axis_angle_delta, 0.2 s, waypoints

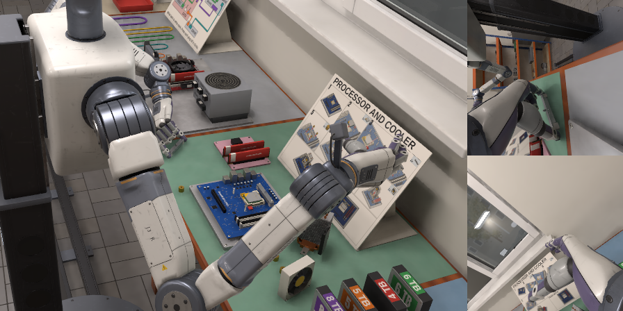R 499 -393 410, 46 88 -10, 89 -46 -1, 96, tips 15 -12 123, 21 106 124, 4 106 125, -13 107 122, -28 104 102. L 339 243 13, 47 -49 -73, 72 69 0, 58, tips 15 4 125, 15 -96 126, 6 -43 68, -10 -40 61, -21 -40 55. Camera -166 -1168 1008, 37 74 -56, 92 -39 8

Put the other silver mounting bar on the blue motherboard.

right position: 0.0 0.0 0.0
left position: 0.0 0.0 0.6; gripper: 4.3; thumb: 0.0 -0.8 0.1; index: 0.0 0.9 0.2; middle: 0.0 0.0 -0.3; ring: 0.0 0.0 -0.3; little: 0.0 0.0 -0.2
